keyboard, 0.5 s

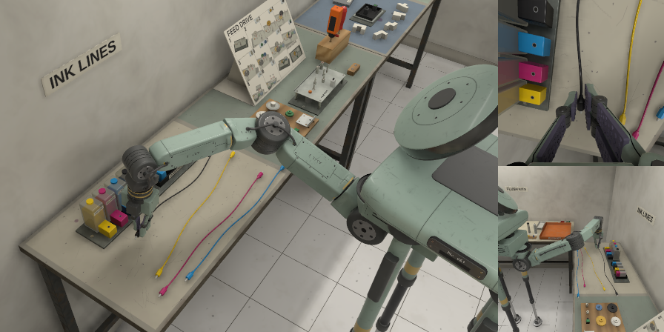R -231 1122 892, -8 100 1, 94 8 -35, 11. Base. Camera 1192, 4 70 71, 100 -6 0

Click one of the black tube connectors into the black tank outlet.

> d8 r32 w34 i24 q13 j3 x11
